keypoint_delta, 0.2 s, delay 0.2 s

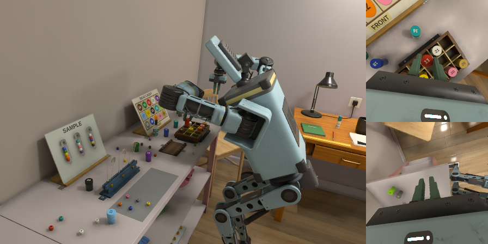R 273 495 1801, 0 100 1, 92 1 -39, 13. L 77 587 1493, -13 90 42, 95 0 31, 28. Base. Camera 677, 3 38 93, 100 -8 0

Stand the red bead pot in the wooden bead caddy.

R500500500 L500529501495500499506500502
